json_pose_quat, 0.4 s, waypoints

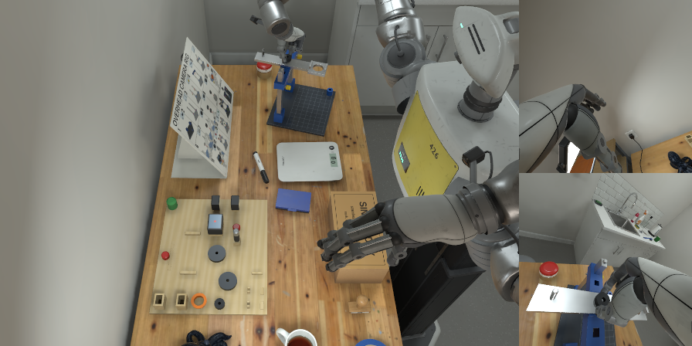R 284 -655 238, 5 2 -100, -76 -64 -5, 10, tips 16 32 134, 20 70 136, 7 48 68, -11 45 61. L 385 287 659, 49 3 -87, -87 -1 -49, 104, tips 9 10 133, 25 -112 135, 6 -113 135, -11 -113 131. Base. Camera 571 541 1229, -9 -58 -81, -99 16 0
{"right": {"position": [0.284, -0.655, 0.238], "rotation": [0.020, -0.906, 0.422, -0.016], "gripper": 0.010, "thumb": [0.016, 0.032, 0.134], "index": [0.020, 0.070, 0.136], "middle": [0.007, 0.048, 0.068], "ring": [-0.011, 0.045, 0.061]}, "left": {"position": [0.385, 0.287, 0.659], "rotation": [0.189, -0.691, 0.677, -0.169], "gripper": 0.104, "thumb": [0.009, 0.010, 0.133], "index": [0.025, -0.112, 0.135], "middle": [0.006, -0.113, 0.135], "ring": [-0.011, -0.113, 0.131]}, "base": [0.000, 0.000, 0.000]}

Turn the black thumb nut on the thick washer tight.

{"right": {"position": [0.284, -0.656, 0.238], "rotation": [0.023, -0.661, 0.750, -0.018], "gripper": 0.000, "thumb": [0.022, 0.063, 0.122], "index": [0.022, 0.040, 0.124], "ring": [-0.011, 0.046, 0.060]}, "left": {"position": [0.384, 0.287, 0.659]}}
